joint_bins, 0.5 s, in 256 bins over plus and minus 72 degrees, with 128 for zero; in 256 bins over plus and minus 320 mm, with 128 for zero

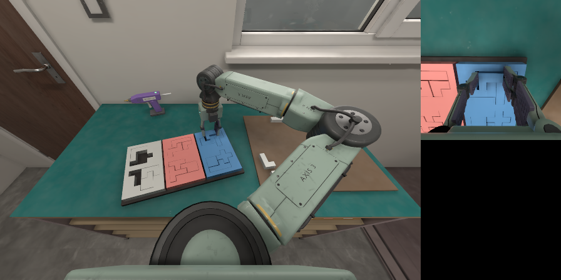R joints 58 102 -85 114 -77 89 40, 673 1 51, 1 1 -100, 28 -96 0, 49. Torso joints 591. Base. Head 0 50. Camera 233 0 516, 64 0 -77, 0 -100 0

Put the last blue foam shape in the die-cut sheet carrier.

128 128 128 128 128 128 128 154 128 128 128 128 128 128
